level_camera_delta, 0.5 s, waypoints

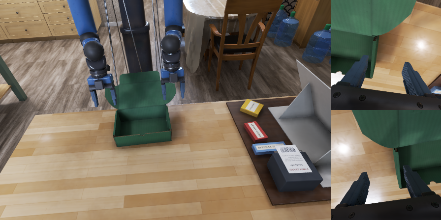R -287 560 674, 3 97 -26, 99 0 10, 70. L 12 559 704, 3 97 -25, 99 0 10, 70. Base. Camera 705, -3 67 74, 100 4 0

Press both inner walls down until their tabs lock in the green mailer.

R535558464541500505469 L472559459542499505470 B500500500
